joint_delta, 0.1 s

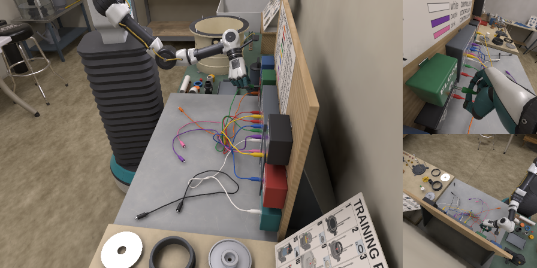R joints 39 13 67 -31 -90 106, 579 -468 951, 40 -14 -91, -32 -95 1, 2, tips 18 34 106, 20 57 108, 7 45 63, -10 44 56, -22 42 51. Torso joints 379. Base. Camera 306 -1494 1583, 4 77 -64, 99 -10 -5

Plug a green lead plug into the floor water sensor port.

R509499483498508504499t501509495i501491495m500500500r500500499l500500500 B500500500
